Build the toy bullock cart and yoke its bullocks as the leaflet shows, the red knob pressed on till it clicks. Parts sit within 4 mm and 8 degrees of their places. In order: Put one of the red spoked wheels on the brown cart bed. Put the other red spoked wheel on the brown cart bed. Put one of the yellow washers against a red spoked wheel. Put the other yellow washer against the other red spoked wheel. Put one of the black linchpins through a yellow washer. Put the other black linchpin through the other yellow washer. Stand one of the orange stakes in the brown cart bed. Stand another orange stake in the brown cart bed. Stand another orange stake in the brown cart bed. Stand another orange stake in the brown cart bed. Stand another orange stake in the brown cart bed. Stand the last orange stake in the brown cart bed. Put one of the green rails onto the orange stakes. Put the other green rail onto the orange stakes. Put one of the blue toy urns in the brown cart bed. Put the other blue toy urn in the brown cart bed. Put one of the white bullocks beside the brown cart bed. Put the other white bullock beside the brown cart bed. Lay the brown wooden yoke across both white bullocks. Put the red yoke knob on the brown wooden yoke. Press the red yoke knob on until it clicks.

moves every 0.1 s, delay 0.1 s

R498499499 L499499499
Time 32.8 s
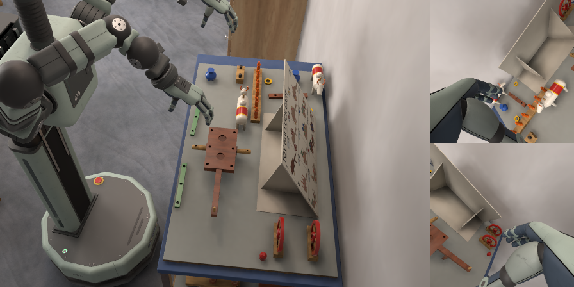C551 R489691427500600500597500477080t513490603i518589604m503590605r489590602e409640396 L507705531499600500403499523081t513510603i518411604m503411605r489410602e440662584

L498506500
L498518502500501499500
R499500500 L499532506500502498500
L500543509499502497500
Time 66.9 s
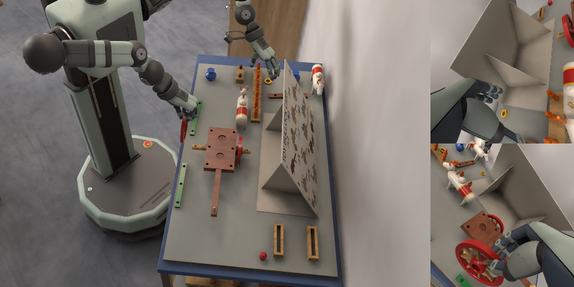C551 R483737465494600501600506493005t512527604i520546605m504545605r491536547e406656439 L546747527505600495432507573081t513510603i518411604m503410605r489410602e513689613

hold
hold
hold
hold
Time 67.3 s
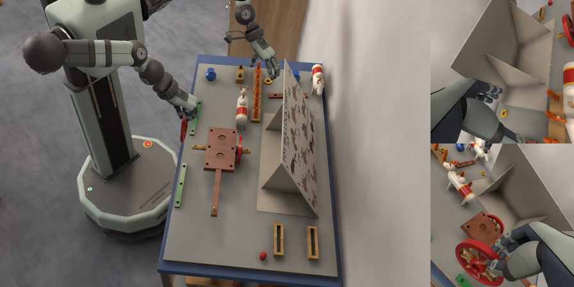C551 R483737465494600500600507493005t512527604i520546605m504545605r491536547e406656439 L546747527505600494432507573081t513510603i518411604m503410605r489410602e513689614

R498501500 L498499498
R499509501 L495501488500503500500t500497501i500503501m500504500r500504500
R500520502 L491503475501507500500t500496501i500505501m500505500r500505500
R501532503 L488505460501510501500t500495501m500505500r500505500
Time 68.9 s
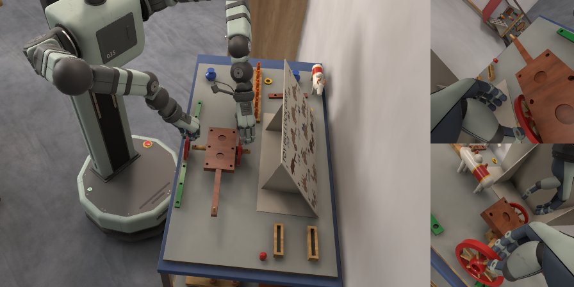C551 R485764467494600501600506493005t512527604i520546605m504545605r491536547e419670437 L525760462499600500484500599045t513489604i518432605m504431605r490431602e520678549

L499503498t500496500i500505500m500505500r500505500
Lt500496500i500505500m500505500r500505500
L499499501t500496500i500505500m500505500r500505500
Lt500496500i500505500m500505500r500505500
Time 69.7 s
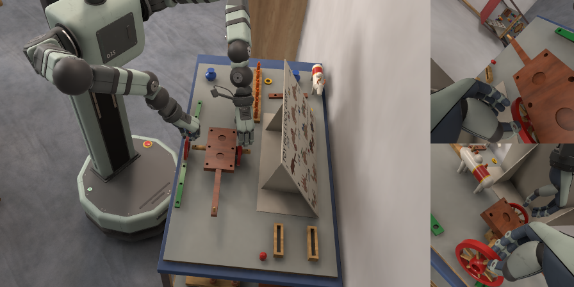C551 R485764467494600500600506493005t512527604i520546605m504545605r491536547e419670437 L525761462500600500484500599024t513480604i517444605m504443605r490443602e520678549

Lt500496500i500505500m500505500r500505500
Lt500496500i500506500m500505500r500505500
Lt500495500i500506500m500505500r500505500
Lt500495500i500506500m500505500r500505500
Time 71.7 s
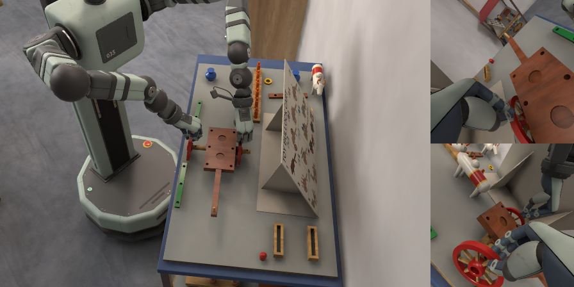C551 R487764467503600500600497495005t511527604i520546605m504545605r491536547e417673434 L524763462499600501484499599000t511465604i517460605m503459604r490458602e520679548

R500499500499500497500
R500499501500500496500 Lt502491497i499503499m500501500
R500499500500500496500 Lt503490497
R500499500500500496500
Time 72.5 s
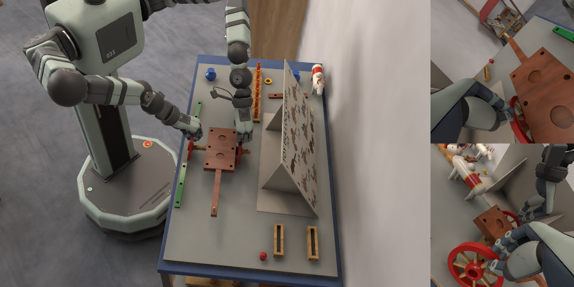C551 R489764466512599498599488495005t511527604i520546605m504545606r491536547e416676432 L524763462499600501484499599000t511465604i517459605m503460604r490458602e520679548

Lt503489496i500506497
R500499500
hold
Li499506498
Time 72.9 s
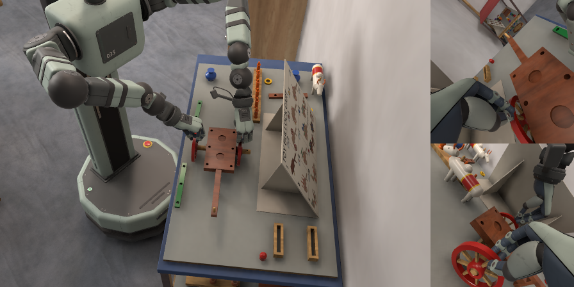C551 R490764466514599499599486495005t511527604i519546605m504545605r491536547e416676432 L524763462499600501484499599000t512464604i518459605m503460604r490458602e520679548

R502499500
R507499500499499498500
R510498500
R511498500500499497500
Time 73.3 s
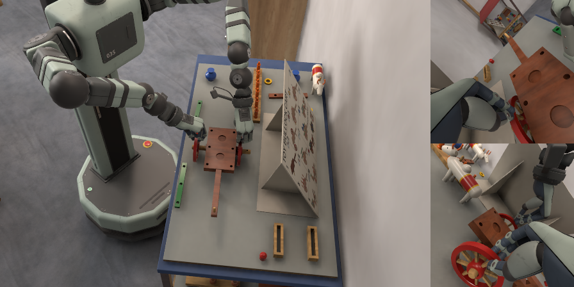C551 R492764466515599498599485496005t511527604i519546605m504545605r491536547e417677432 L524763462499600501484499599000t512464604i518459605m503460604r490458602e520679548

R510498500
R509499499500499498500
R507499500
hold
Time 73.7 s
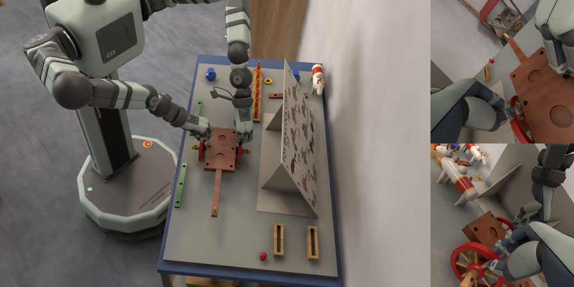C551 R497764466518598499598482497005t511527604i519546605m504545605r491536547e418678432 L524763462499600501484499599000t512464604i518459605m503460604r490458602e520679548

hold
hold
R500499500500500502500
R500500500500500505500t500508498i500497499m501494497
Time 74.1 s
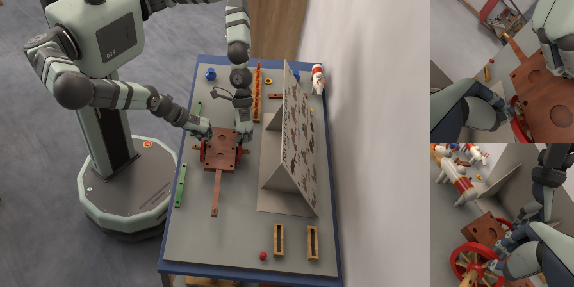C551 R497764466517599499599483497005t511527604i519546605m504545605r491536547e419678433 L524763462499600501484499599000t512464604i518459605m503460604r490458602e520679548

Rt500503499i500499500m500498499
R500499500500500502500t500499500i500501500m499500500
Rm499501500
R499499500i500501500m500501500
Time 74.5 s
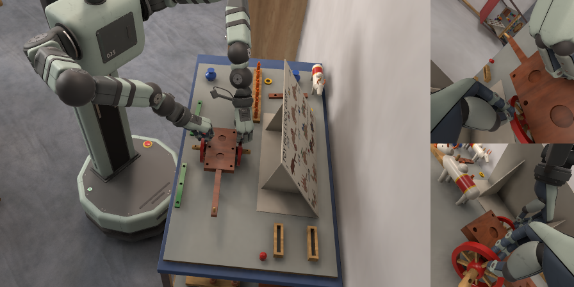C551 R497764466513599499599487497009t511525605i519547606m504546606r491536547e420677434 L524763462499600501484499599000t512464604i518459605m503460604r490458602e520679548

Rt500499500i500502500m500502500
Rt500497500i500504500m500503500
Rt500495500i500507500m500507500r500499502
Rt501497500m501507500r500499504
Rt501499500r500499504
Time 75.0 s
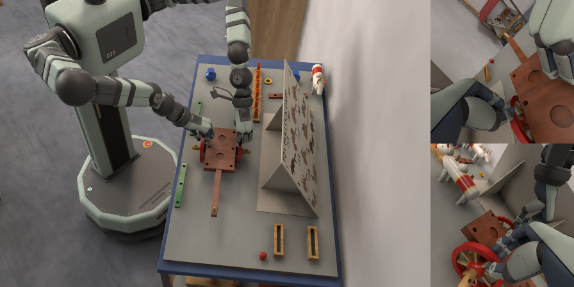C551 R497764466513599499599487497018t511521605i519553606m504552606r491535549e420677434 L524763462499600501484499599000t512464604i518459605m503460604r490458602e520679548

Rt501502500r500499505
Rt501503500r500499504
Rr500499504
hold
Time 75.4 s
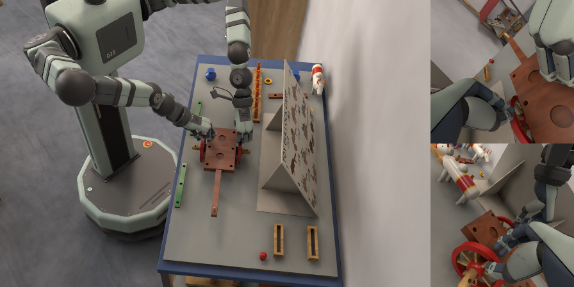C551 R497764466513599499599487497018t512524605i519555606m505554606r491534555e420677434 L524763462499600501484499599000t512464604i518459605m503460604r490458602e520679548

hold
R496490498500501500500 L500494505
R490482493500502500500 L502487512
R479482482500506500500 L508485526500499500500t502491497e505494527
R468488471500509500500 L512489541500498500500m501502499
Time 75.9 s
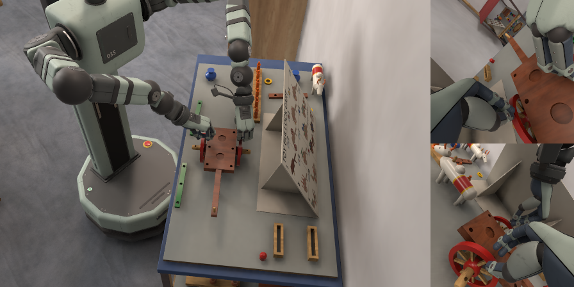C551 R495759463513599499599487495017t513524605i519555606m505554606r491533555e414673432 L525760465499600501484499599000t512464604i518459605m503459604r490458602e521677554

R463491463500511501500e458496482 L515492550500498500500
R461491459500511501500 L516493553500498500500t502491497i499505498
R460492458500511501500 L517494553500498500500
R460491459500512501500 L517494552
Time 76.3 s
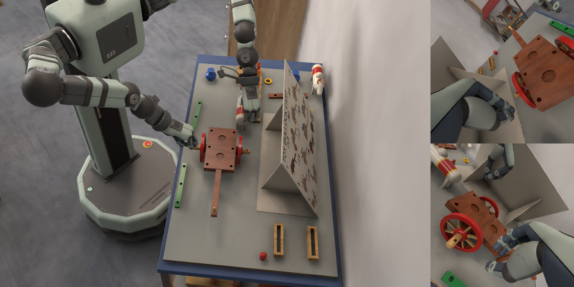C551 R479756448512599497597488480017t513524605i519555606m505554606r491533555e395671426 L532757486499600501481499598000t511464604i518459605m504459605r490458602e523676575

R460491459500512501500 L516493550501498500500t501497499i499502499m500501500
R461491459500512501500 L514493547
R461492459500512501500e448511497 L511495538500498500500t501498499i500502499m500501500e494510534
R461491459500512501500 L508497527e495510524
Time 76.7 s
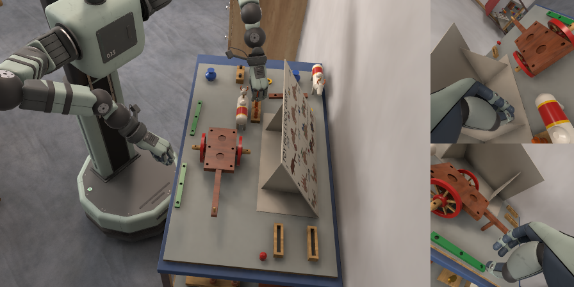C551 R462752431510599496592489464017t513524605i519555606m505554606r491533555e373673424 L539754506499600501479499598000t511465604i517458605m504459605r490458602e520678594

R460491458500511501500 L504498514
R461491458501511501500
R462492460501511501500
R465492463500511501500
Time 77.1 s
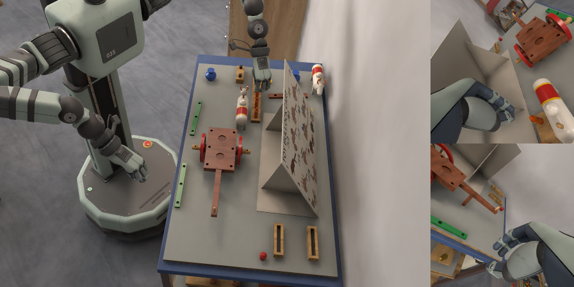C551 R446749414509600495585490449017t513524605i519555606m505554606r491533555e353681427 L541753511499600500478499598000t512465604i518458605m504459605r490458602e520680597

R471493471500509501500
R479495480500506501500
R489497490499503501500
R496499497
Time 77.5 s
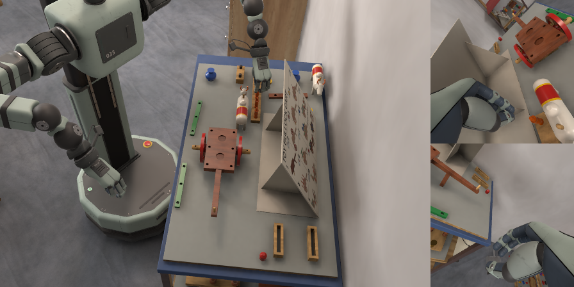C551 R435747403507600495579491440017t513524605i519555606m505554606r491533555e345686430 L541753510499600501478499598000t512465604i518458605m504459605r490458602e520680597

hold
hold
hold
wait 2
R500498501 Lt501496499i499503499
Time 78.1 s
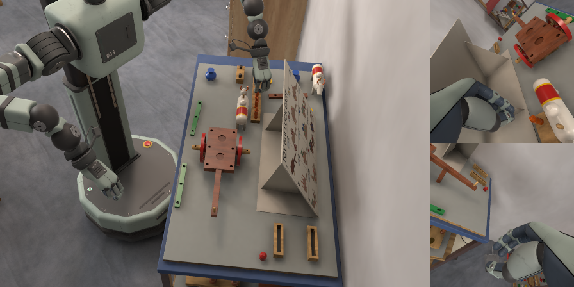C551 R435747403507600494579491440017t513524605i519555606m505554606r491533555e345686430 L541753510499600501478499598000t512465604i518458605m504459605r490458602e520680597

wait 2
Li500502499
Lt501497499
Lt501498499i500499500m500501499
Lt500508502i501488503m501506493r500503497
Lt500524503i500473503m501510479r502512485
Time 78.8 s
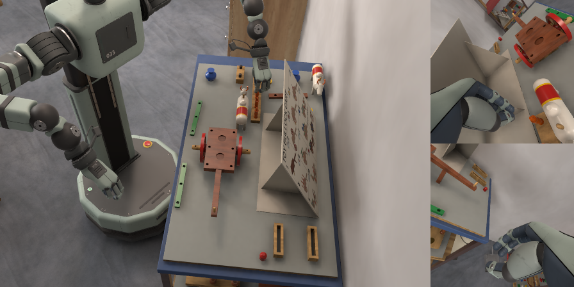C551 R435746403507600494579491440017t513524605i519555606m505554606r491533555e345686430 L541753510499600501478499598000t512466604i518455606m504460604r490458602e520680597

Lt499531502i498462500m501507465r503513468
Lt500535498i496469497m500499466r502506461
Lt501526496i496477495m501496480r500497469
Lt501517497i496489497
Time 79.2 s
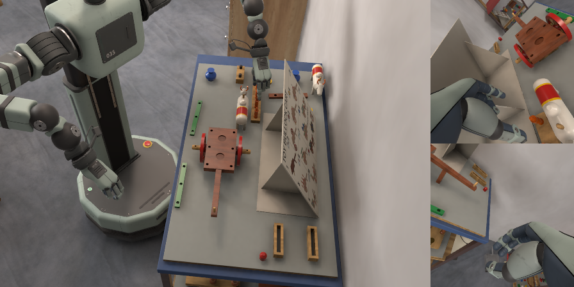C551 R435746403507600494579491440017t513524605i519555606m505554606r491533555e345686430 L541753510499600501478499598049t512502605i515417606m505465565r492469561e520680597

Lm501498497
hold
hold
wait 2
L503500513t500492501i500503501
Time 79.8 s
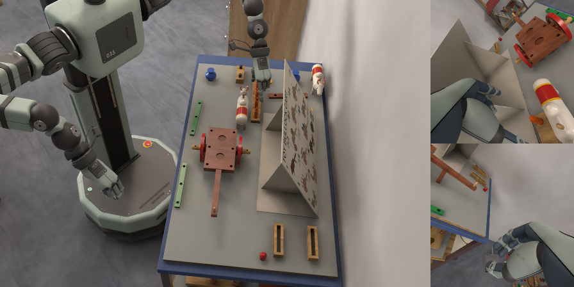C551 R435746403507600494579491440017t513524605i519555606m505554606r491533555e345686430 L541753510499600501478499598061t513510603i513411604m506463562r492466556e520680597

L508500526500499500500t500488501i500506501
L512499539500498500500t500486501i500509501
L515499547500498500500t500488500i500510500
L517500552500498500500t500488500i500510500
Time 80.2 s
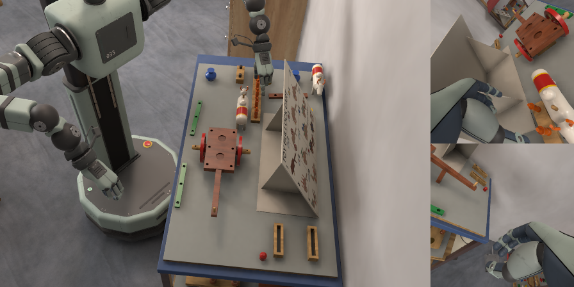C551 R435746403507600494579491440017t513524605i519555606m505554606r491533555e345686430 L545753522499600501476499597044t513498604i513419605m506463562r492466556e515685609

L516502553500498500500t500493500i500511500
L515510550501498500500t500494500i500507500
L514520547501498500500i500506500
L513532541t500499500i500502500
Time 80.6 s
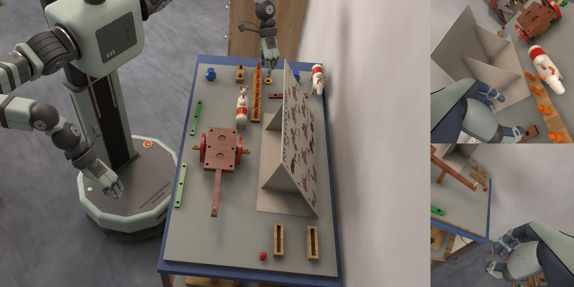C551 R435746403507600494579491440017t513524605i519555606m505554606r491533555e345686430 L553756542499600500474499596029t513489604i513431605m506463562r492466556e509699620

L510540533t500496500i500506500m500500499r500500499
L508545527501499500500t500499500i500502500m499500500
L506543522t500498500i500503500
L504535515t500501500i500499500m500500501
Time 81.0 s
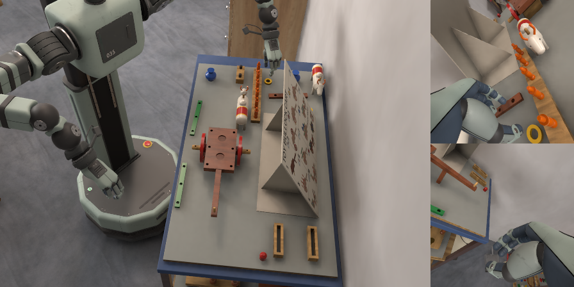C551 R435746403507600494579491440017t513524605i519555606m505554606r491533555e345686429 L558773555498600501472499596025t513486604i513435605m505463562r492466555e506706623

L502525508r500500501
L500513504500499499500
hold
hold
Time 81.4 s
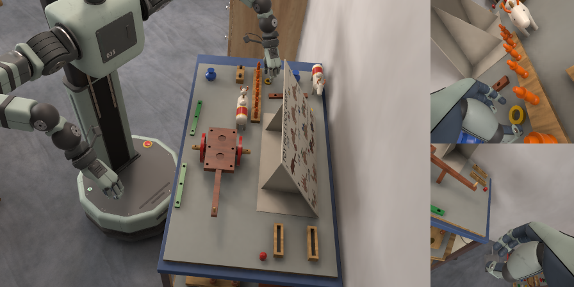C551 R435746403507600494579491440017t513524605i519555606m505554606r491533555e345686429 L559782559499600501472499596026t513487604i513434605m505463563r492466556e507705622

L499499500
hold
hold
hold
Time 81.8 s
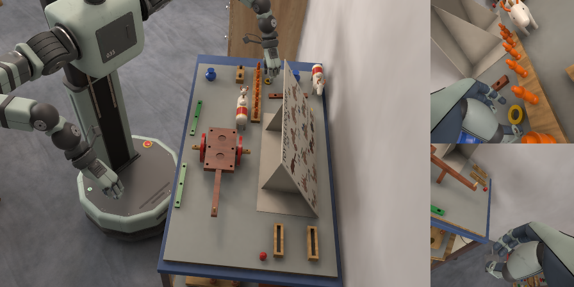C551 R435746403507600494579491440017t513524605i519555606m505554606r491533555e345686429 L559782558499600501471499596026t513487604i513434605m505463563r492466556e507705622

hold
L499504499
L499508498
L499510499500501500500
L499509500
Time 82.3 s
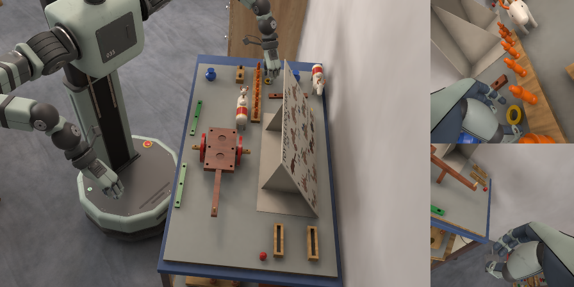C551 R435746403507600494579491440017t513524605i519555606m505554606r491533555e345686429 L559785558499600501472499596026t513487604i513434605m505463563r492466556e509702620

L499506501
hold
hold
Lt500498500i500501500
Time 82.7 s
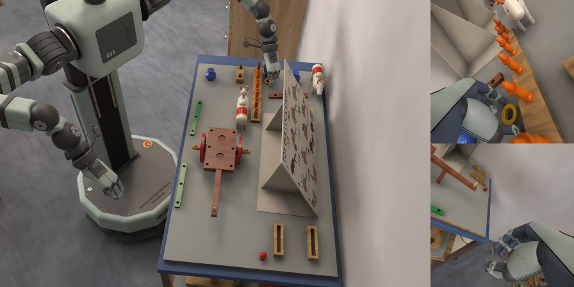C551 R435746403507600494579491440017t513524605i519555606m505554606r491533555e345686429 L559787558499600501472499596026t513487604i513434605m505463563r492466556e510701619

Lt500495500i500505500
hold
Lt500496500
Lt500496500i500505500
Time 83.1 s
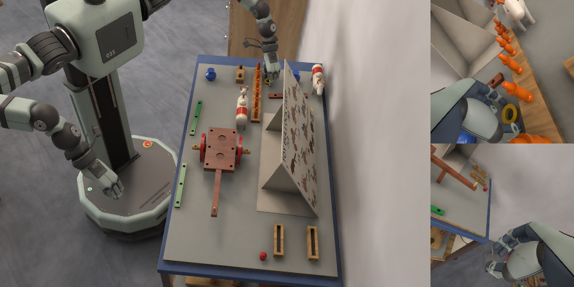C551 R435746403507600494579491440017t513524605i519555606m505554606r491533555e345686429 L559787558499600501472499596020t513482604i513437605m505463563r492466556e510701619

Lt500496500
Lt500496500i500505500
Lt500496500i500505500
Lt500496500i500505500
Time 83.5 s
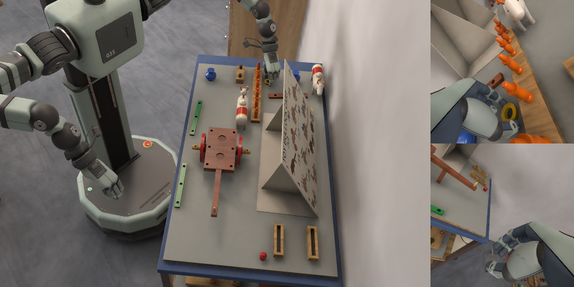C551 R435746403507600494579491440017t513524605i519555606m505554606r491533555e345686429 L559787558499600501472499596015t513478605i513439606m505463563r492466556e509701619

Lt500499500i500503500
Lt500497499i501505499m500500498r500500498
Lm500500497
Lt500495499i501507499r500500497
Lm500500497
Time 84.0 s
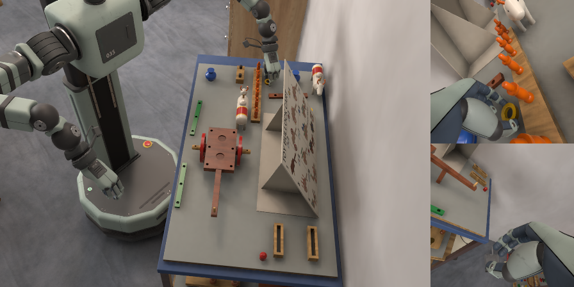C551 R435746403507600494579491440017t513524605i519555606m505554606r491533555e345686429 L559787558499600500472499596014t513478604i513439606m505463560r492466553e509701619

Lr500500498
L498499500m500500498r500499498
L498492495
L497483486500502500500
L495474473500504500500
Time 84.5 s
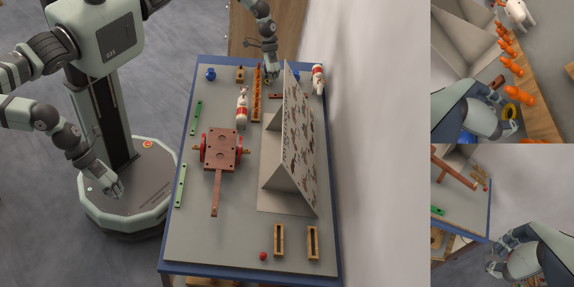C551 R435746403507600494579491440017t513524605i519555606m505554606r491533555e345686429 L558784555499600501473499596014t513478605i513440606m506463558r492465551e510700619

L493470461500505500500
L492468453500505500500
L490470450500505501500
L489475447500504500500e517477467
